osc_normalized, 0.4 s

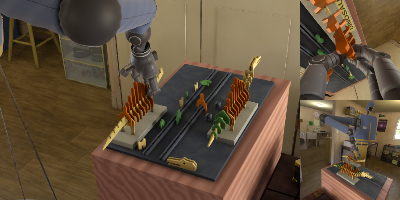R 608 -236 119, 15 29 -94, -28 93 24, 0, tips 0 -11 176, 15 14 179, -15 5 175. Base. Camera 284 -1552 927, 20 82 -53, 96 -27 -5

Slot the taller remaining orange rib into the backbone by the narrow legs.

[0.001, 0.000, 0.012, 0.000, 0.000, 0.000, 0.92, 0.000, -0.049, 0.009, 0.000, 0.078, 0.020, 0.000, 0.029, 0.002, 0.000, 0.000, 0.000]
